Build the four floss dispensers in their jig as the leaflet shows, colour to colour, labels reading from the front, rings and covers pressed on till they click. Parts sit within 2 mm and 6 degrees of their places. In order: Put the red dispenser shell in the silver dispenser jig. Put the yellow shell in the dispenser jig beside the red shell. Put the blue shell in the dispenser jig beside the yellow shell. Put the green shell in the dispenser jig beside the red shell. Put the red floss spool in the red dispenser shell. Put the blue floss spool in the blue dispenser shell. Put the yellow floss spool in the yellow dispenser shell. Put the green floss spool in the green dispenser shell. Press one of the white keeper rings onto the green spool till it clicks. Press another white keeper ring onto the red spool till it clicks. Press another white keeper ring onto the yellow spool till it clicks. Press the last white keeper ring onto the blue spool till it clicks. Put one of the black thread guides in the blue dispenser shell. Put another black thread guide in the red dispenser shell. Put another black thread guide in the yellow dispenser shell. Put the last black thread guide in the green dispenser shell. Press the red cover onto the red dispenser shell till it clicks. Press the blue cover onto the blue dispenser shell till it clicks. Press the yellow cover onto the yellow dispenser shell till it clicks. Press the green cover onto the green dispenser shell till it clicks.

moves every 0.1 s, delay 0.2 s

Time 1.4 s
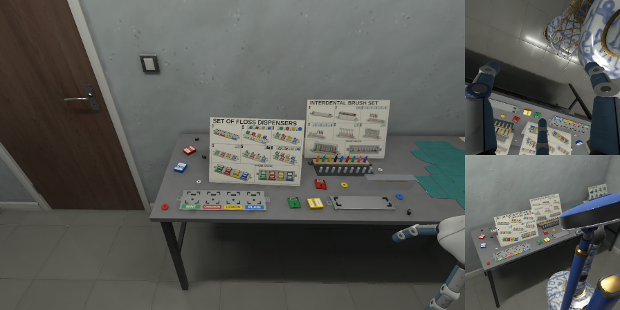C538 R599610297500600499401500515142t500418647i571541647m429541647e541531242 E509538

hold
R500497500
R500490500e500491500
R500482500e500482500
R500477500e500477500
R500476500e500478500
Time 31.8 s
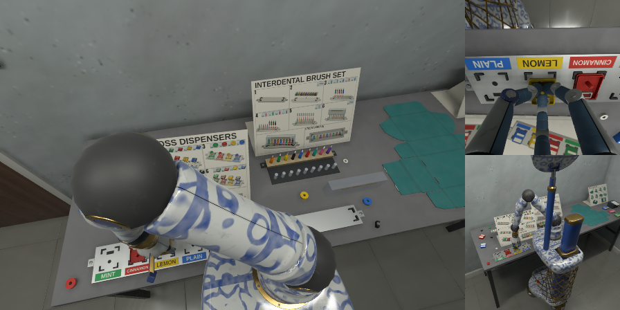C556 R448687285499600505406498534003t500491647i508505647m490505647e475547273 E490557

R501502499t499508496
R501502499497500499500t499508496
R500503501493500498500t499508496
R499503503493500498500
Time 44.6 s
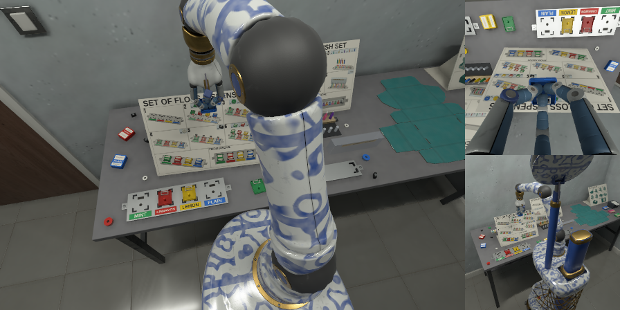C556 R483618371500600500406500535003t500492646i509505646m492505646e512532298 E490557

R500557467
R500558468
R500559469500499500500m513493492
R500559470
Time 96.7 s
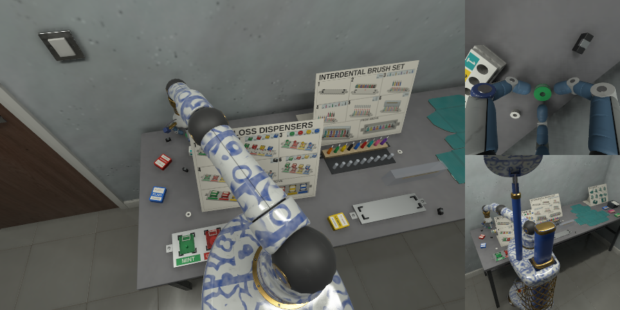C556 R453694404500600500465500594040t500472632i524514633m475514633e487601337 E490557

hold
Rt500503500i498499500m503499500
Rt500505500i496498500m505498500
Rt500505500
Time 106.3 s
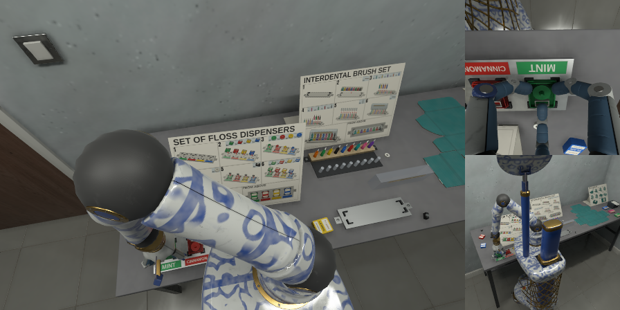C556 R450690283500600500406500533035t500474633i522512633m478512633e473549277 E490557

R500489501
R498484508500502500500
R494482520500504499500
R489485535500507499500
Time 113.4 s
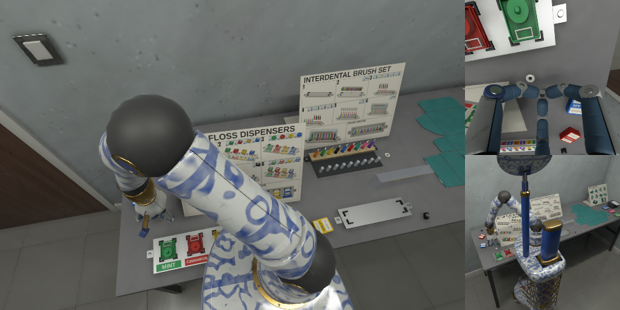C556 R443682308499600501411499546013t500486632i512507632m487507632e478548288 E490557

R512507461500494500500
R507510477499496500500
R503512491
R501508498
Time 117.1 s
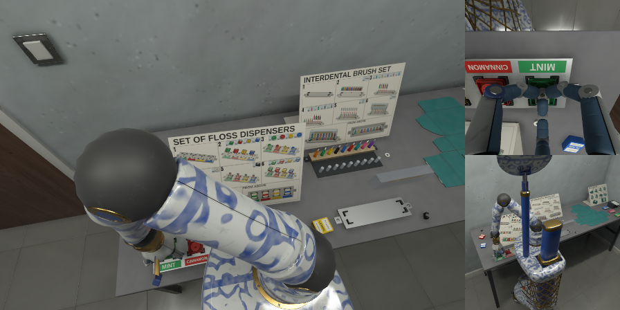C556 R450689283501600500405500532012t500486632i512507633m487508633e474548276 E490557

R500503500t500508495i488494491m515492488
R500505500t500514490i480490483m521488479
R500507501t500518487i476487478m525486474
R500510501i476487477m526486473
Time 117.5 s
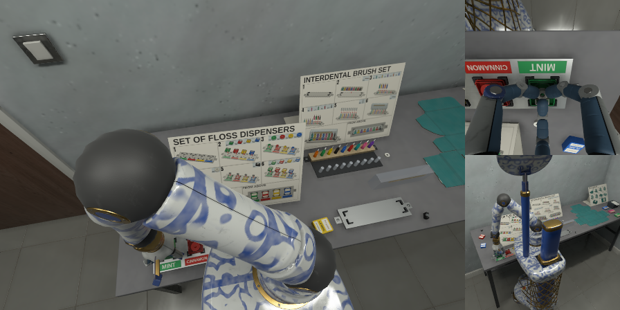C556 R450689283500600500405500532013t500486632i512507632m487508632e474548276 E490557

Rt500519486i476486476m525485477
hold
R500505500
R500502500
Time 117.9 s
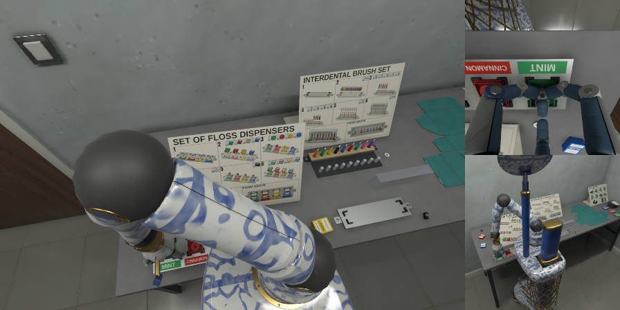C556 R450690283500600500405500532013t500486631i512507632m487508631e473549277 E490557

R500501500
hold
hold
R500500500
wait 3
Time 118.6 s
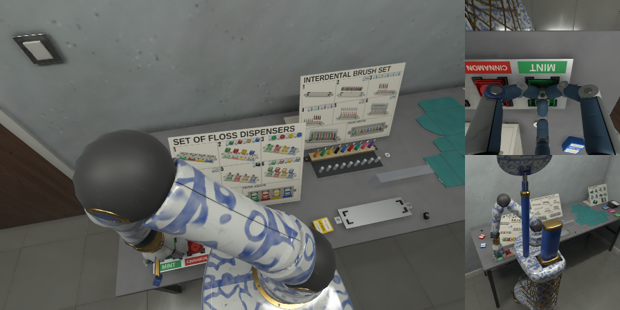C556 R450689283501600500405500532013t500486632i512507632m487508632e474548276 E490557

Rt500512491i484491486m517490486
Rt500502498i497498498m503498498
Rt500499500i501500500m499500500
Rt500498500i501501500m499501500
Rt500497500i502502500m498501500
Rt500497500i503502500m497502500
Rt500493500i507504500m493504500
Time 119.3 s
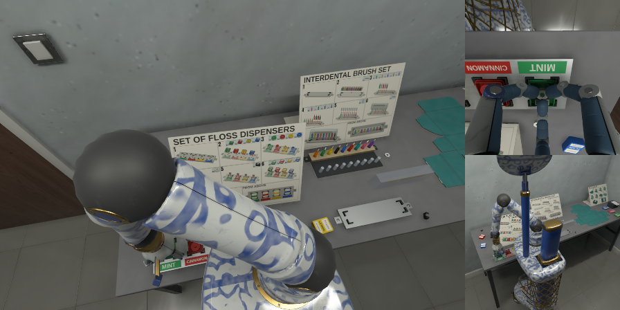C556 R450689283501600500405500532014t500485632i513507632m487508632e474548276 E490557

Rm495503500
hold
hold
R500497500
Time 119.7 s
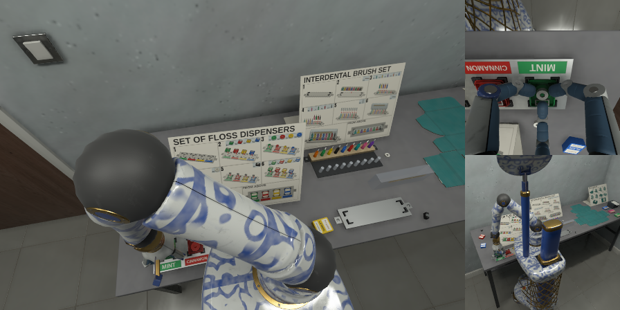C556 R450689283501600500405500532027t500478632i518510632m482511632e474549277 E490557

R500492501
R495487504
R485484510
R472483518
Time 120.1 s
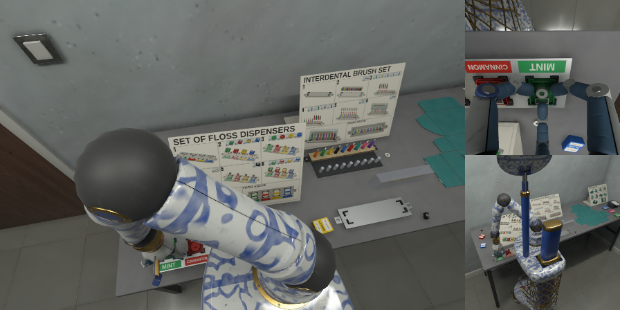C556 R450688283500600500405500532030t500477632i520511632m481511632e475547276 E490557

R461486525
R453489530
R450493532
R450496532
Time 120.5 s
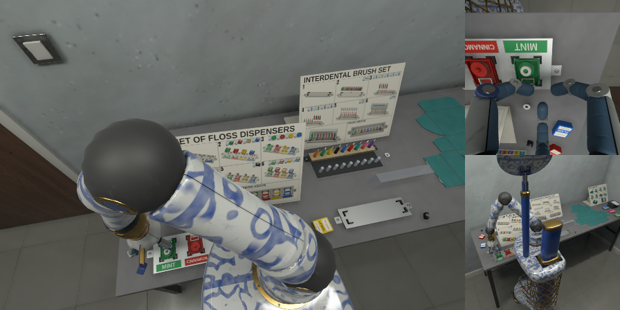C556 R439681290501600500405501532030t500477632i520511632m481511632e476547279 E490557

R450499532
R449503532
R450506531
R454508529
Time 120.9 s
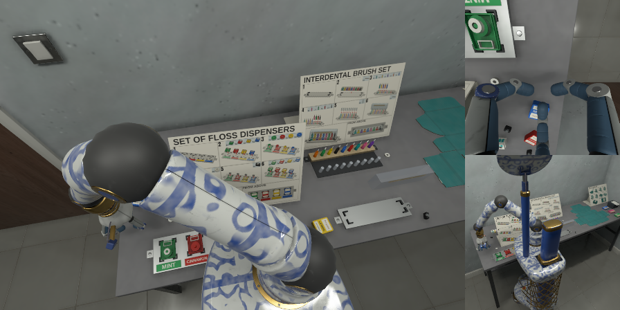C556 R417679304501600500405501533030t500477632i520511632m481511632e469557285 E490557

R462509524
R471508519
R481505512
R489503506
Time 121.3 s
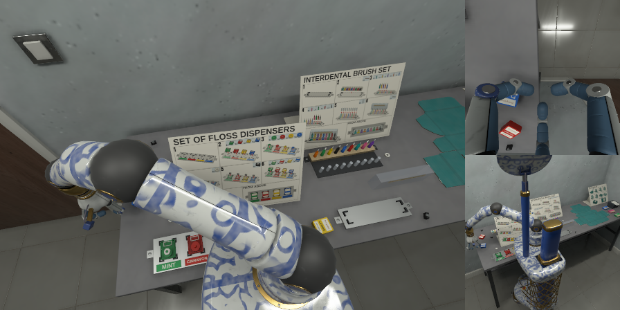C556 R398682316502600500405502533030t500477632i520511632m481511632e460574292 E490557

R495501502
hold
hold
hold
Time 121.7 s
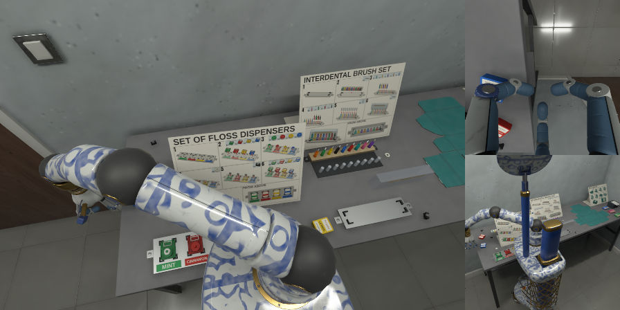C556 R392684320501600500405501533030t500477632i520511632m481511632e458581293 E490557

B499496500
B496488500
B492479500
R502499500 B488470500
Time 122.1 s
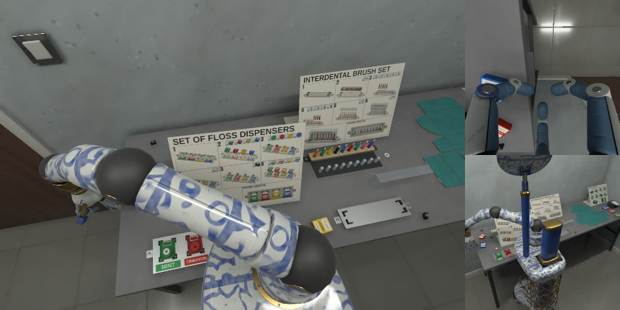C556 R393684320501600500405501533030t500477632i520511632m481511632e458581293 E490557

B486462500
B484456500
B482451499
B481449499
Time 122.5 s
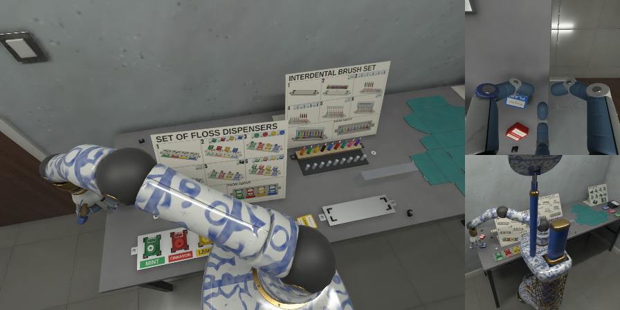C556 R393684320501600500405501533030t500477632i520511632m481511632e455581294 E490557

B482449500
B483452500
B484456500
B486462500
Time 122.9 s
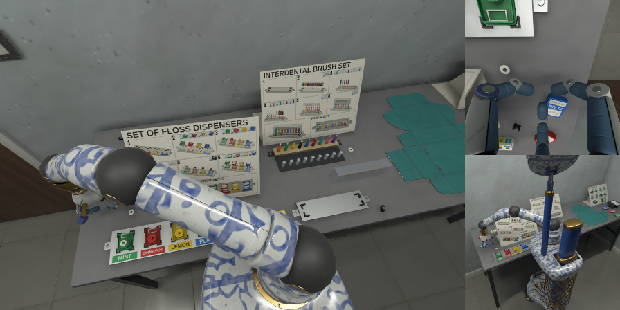C556 R392684320500600500405500533030t500477632i520511632m481511632e455581294 E490557

B489470500
B492479500
B496489500
hold
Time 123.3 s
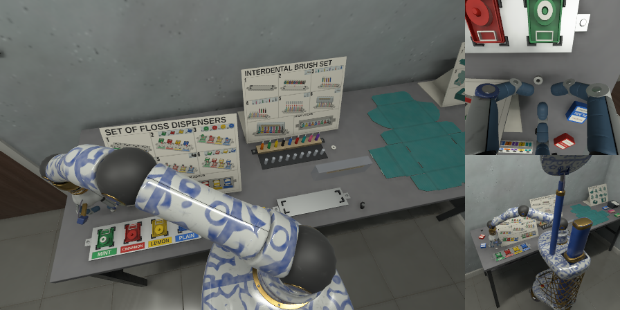C556 R392684320500600500405500533030t500477632i520511632m481511632e456580294 E490557

hold
hold
hold
hold
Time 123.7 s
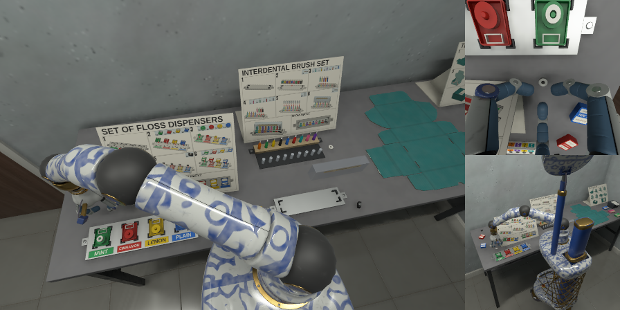C556 R393684320500600500405500533030t500477632i520511632m481511632e458580293 E490557

hold
R499503500
R499505501500499500500
R499504501
hold
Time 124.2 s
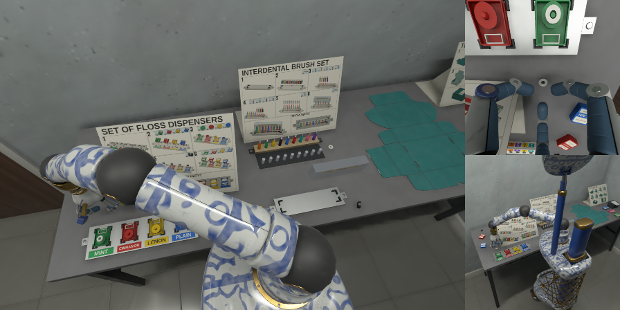C556 R392684320500600500405500533030t500477632i520511632m481511632e457581293 E490557

hold
hold
R500511500500500501500
R501521501
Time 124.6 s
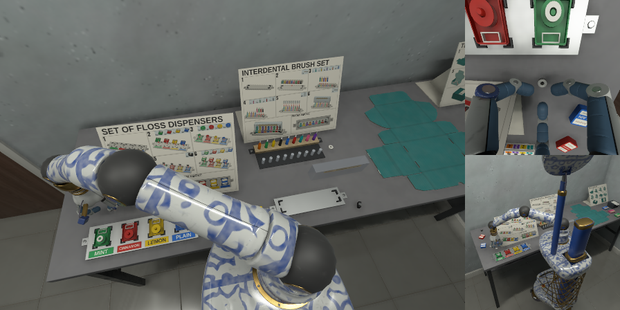C556 R392686320500600500405500532030t500477632i520511632m481511632e457582294 E490557

R501522501
R500516500
R500510500
R500506500
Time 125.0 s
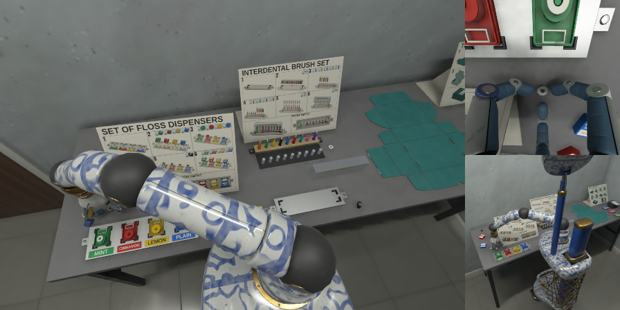C556 R392693320500600500405500532030t500477632i520511632m481511632e456586294 E490557

R500502500
hold
R500500500
hold
Rt500503500i498499500m502499500
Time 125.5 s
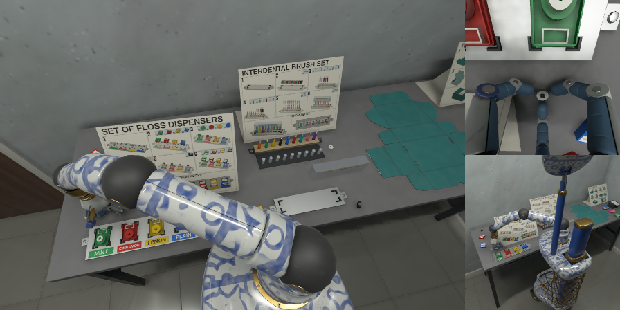C556 R392696320500600500405500532030t500477632i520511632m481511632e456588295 E490557

Rt500506500i496498500m504498500
Ri496498500
Rt500504500i496498500m504498500
Rt500503500i496498500m504498500
Rt500503500i496498500m504497500
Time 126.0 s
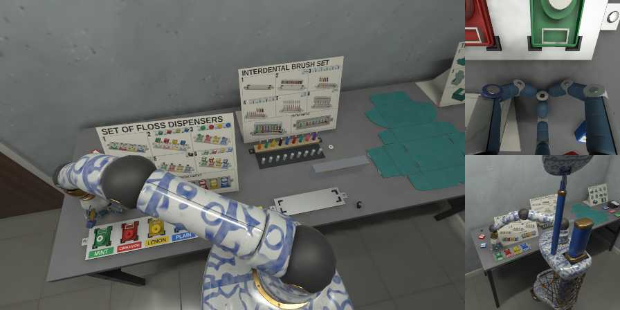C556 R392696320500600500405500532021t500482632i517510633m484510632e456588295 E490557

Rt500503500i496498500m504497500
Rt500504500i496497500m504497500
Rt500501499i498499498m502499498
Rt500502497i495497496m504498496
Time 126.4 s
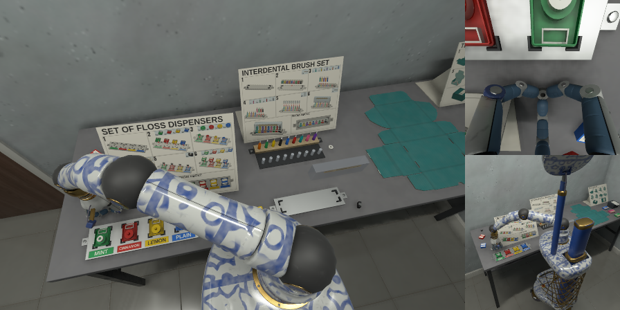C556 R392695320500600500405500532014t500485633i513508633m487507633e456588295 E490557

R500500500
R500493500t500502498i496498497
R501485500i495498497
R503475498m505497497
R507469494t500503498i494497496
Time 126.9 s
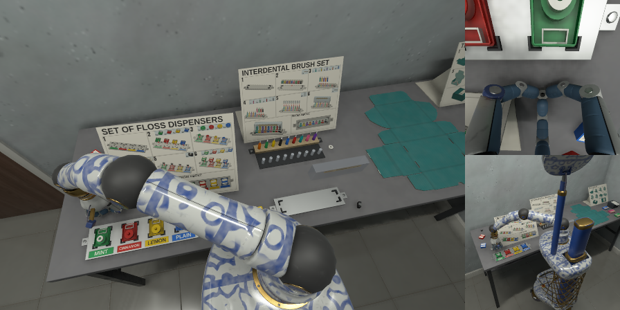C556 R392694320500600500405500532013t500485632i513507632m488507632e456588295 E490557

R520472481t500504498i493497495m506497496
R534481468i493496495m507496496
R541490460t500505498i492496495m508496495
R542498460t500506497i492495494m509496494
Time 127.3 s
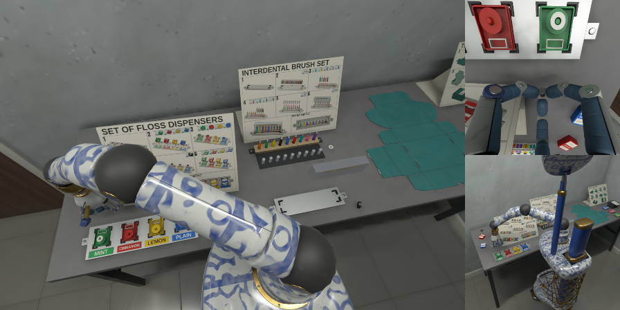C556 R396683317499600500405499532013t500485632i513507632m487507632e460575292 E490557

R535506467t500506496i491495493m510495493
R526511476499501499500t500507496i490495493
R514513486
R506511494
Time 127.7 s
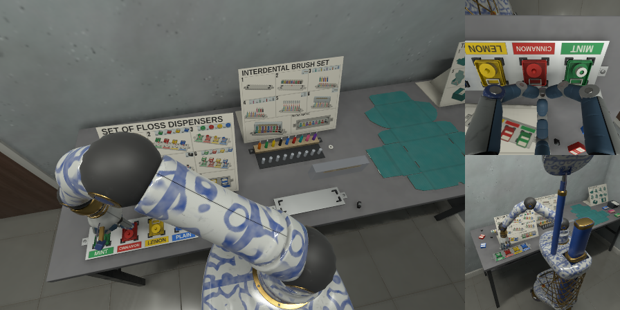C556 R412682301499600501405499532013t500485632i512507632m487507632e466559284 E490557

R501507498
R500502500500500499500
hold
hold
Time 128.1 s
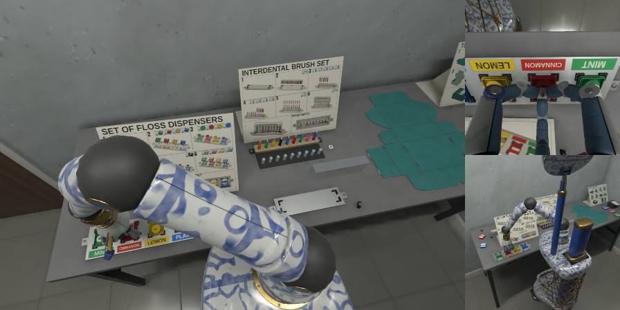C556 R416686297499600500405499532013t500486632i512507632m487507632e466560283 E490557

R499501500
R499503500
R499504500
R500505500
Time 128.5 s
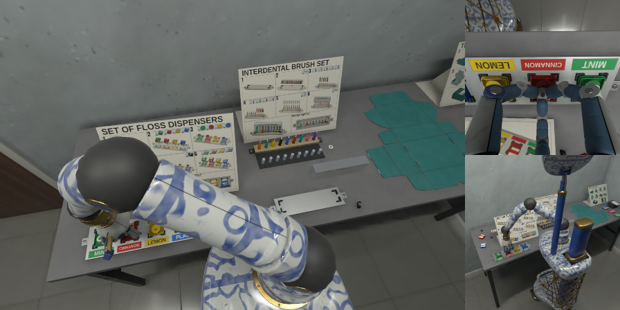C556 R416686297500600500405500532013t500486632i512507632m487507632e465560283 E490557

R500505500
R500504500
R500502500
hold
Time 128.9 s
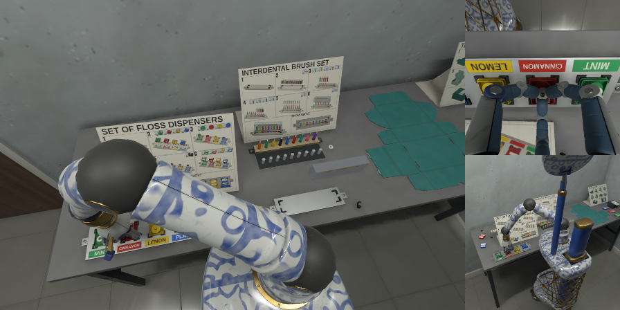C556 R416689297500600500405500532013t500486632i512507632m487507632e464562283 E490557

hold
R501503500t500512491i484490487m517492486
R501505500t500515488i480488482m521489481
R501508500m522489481
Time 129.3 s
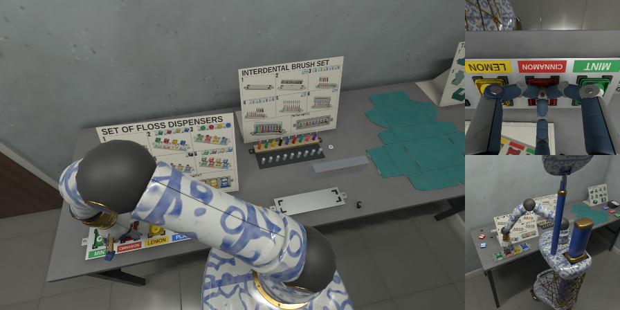C556 R416689297500600500405500532013t500486632i512507632m487507632e464562283 E490557

R501510500t500515489i479487481m522488480
hold
Rt500516488i478487479m522487479
R501505500t500517488i477486478m523487479
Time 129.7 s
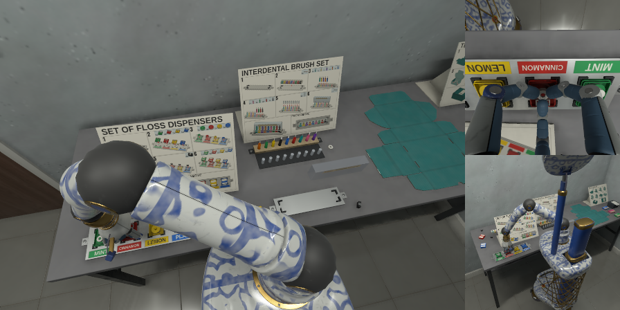C556 R416690298500600500405500532013t500486631i513508632m487507632e463563284 E490557

R501502500
R501501500t500517487i476486477m524486477
hold
hold
R500500500
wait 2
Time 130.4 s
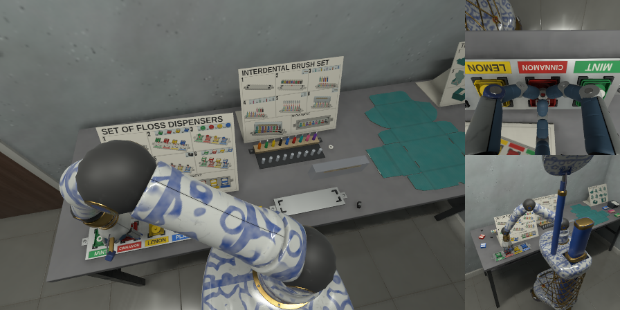C556 R416690297500600500405500532013t500486631i512508632m487507632e464562283 E490557

Rt500518486i476486476m525486476
Rt500512492i484490487m517491487
Rt500502499i497498498m503498498
Rt500499500i501500500m499500500
Rt500498500i501501500m499501500
Rt500497500i502501500m498501500
Rt500497500i503502500m497502500
Rt500494500i507504500m493504500
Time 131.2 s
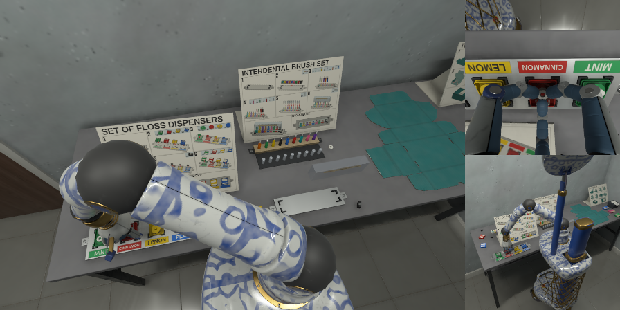C556 R416690297500600500405500532014t500485631i513508632m487507632e464562283 E490557

Rm495503500
Rt500496501m496502501
Rt500498501
R500497500
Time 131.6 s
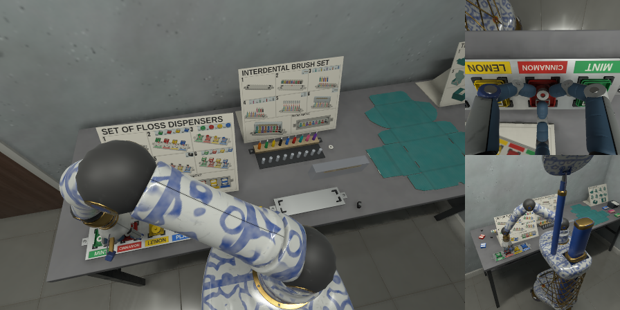C556 R416690297500600500405500532026t500479632i518511632m482510632e464562283 E490557

R501492500
R506486502
R515480505
R522478508
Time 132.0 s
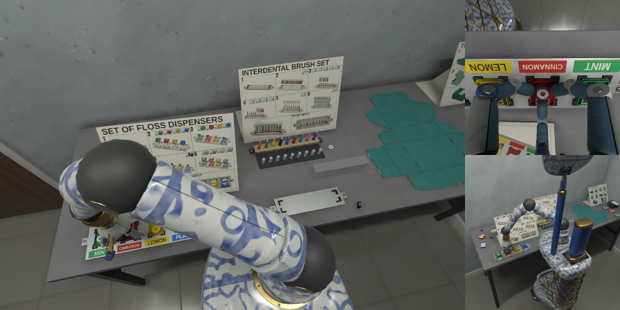C556 R416688297500600500405500532030t500477633i520512632m480511633e465561283 E490557

R528482510
R527488510
R520493507
R511497504
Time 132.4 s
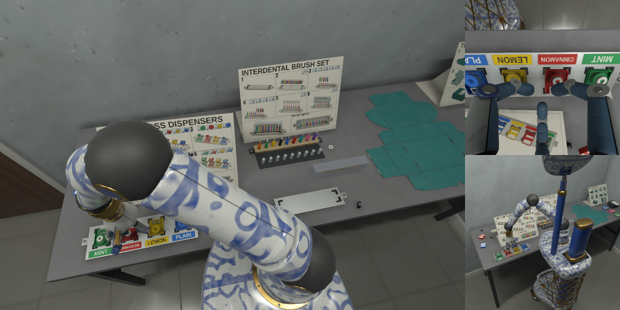C556 R425680300500600500405500532030t500477633i520512632m480511633e472552285 E490557

hold
hold
R500500500
hold
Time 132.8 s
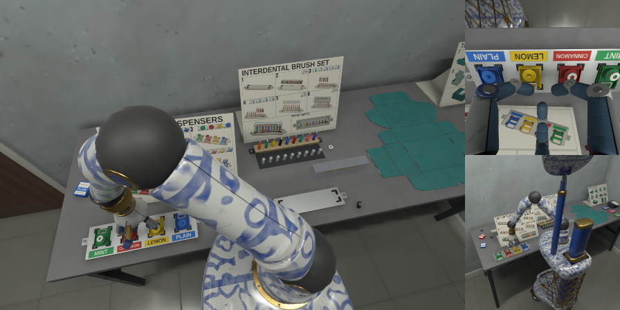C556 R431678303500600500405500532030t500477633i520512632m480511633e475549286 E490557

R501498501t500496500i503502500m496503500
R503492505500501500500t500490501i508504501m492505501
R507485510500502500500t500488505i513507508m487508507
R511476517500504500500t500485512i514508513m486508512
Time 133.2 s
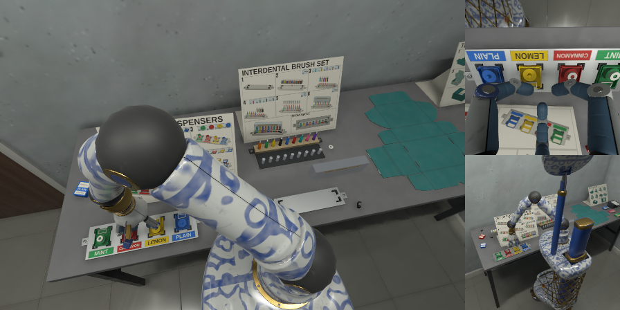C556 R431678303500600500405500533034t500475633i521513632m478512633e476549286 E490557

R514466523500505500500t500489511
R517457529500506500500m495503506
R520452534500507500500
R521451536500507499500
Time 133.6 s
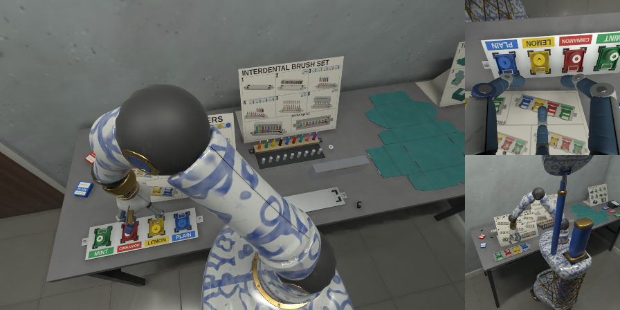C556 R436666311500600500408500538068t500458644i537521645m463521644e483543287 E490557

R521451536500507499500
R521451537500507499500t500499500
R522452539500507499500
R522454541500507499500
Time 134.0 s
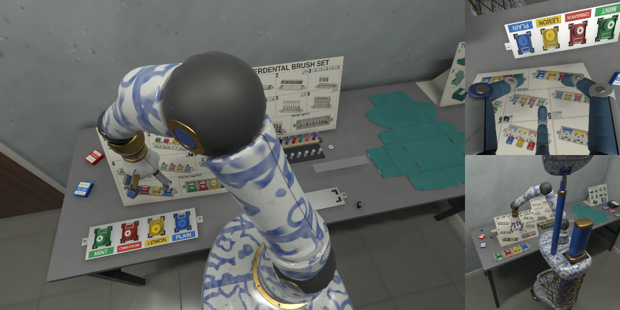C556 R444645326499600500412499547070t500458645i537522645m463522646e497535288 E490557

R522457542500507499500
R522460546500508500500
R522467550500508500500
R522477555500508499500
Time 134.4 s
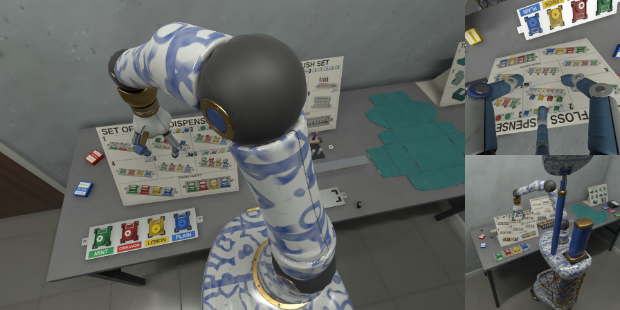C556 R453626344499600500417499556070t500457646i537522645m463522646e505531289 E490557

R521486558500508499500
R521496560500508499500
R522507559501507500500e489523536
R522520556501508500500
